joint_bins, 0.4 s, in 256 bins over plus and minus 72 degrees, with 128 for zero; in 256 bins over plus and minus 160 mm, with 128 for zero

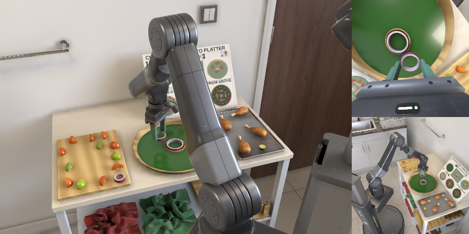R joints 32 47 82 0 51 -32, 475 -333 76, 0 0 -100, 0 100 0, 53. Torso joints 454. Base. Camera -109 560 866, 41 -72 -56, -87 -49 -1

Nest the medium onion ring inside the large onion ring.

137 130 133 128 121 119 116 128 128 128 128
